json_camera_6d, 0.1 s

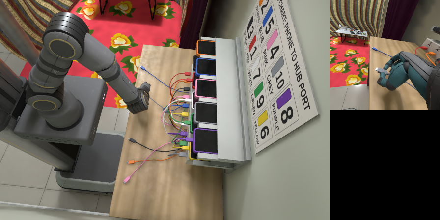R -119 -86 932, -42 10 90, 62 -70 36, 3, tips 15 27 90, 15 49 92, 6 37 54. Base. Camera 832, 4 -46 -89
{"arm": {"position": [-0.119, -0.086, 0.932], "rotation": [-0.666, -0.709, -0.231, 0.617, -0.698, 0.364], "gripper": 0.003, "thumb": [0.015, 0.027, 0.090], "index": [0.015, 0.049, 0.092], "middle": [0.006, 0.037, 0.054]}, "base": [0.000, 0.000, 0.000]}

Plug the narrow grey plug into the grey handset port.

{"arm": {"position": [-0.091, -0.099, 0.882], "rotation": [-0.593, -0.748, -0.297, 0.695, -0.662, 0.280], "gripper": 0.000, "thumb": [0.015, 0.034, 0.087], "index": [0.016, 0.041, 0.088], "middle": [0.006, 0.037, 0.053]}, "base": [0.000, 0.000, 0.000]}
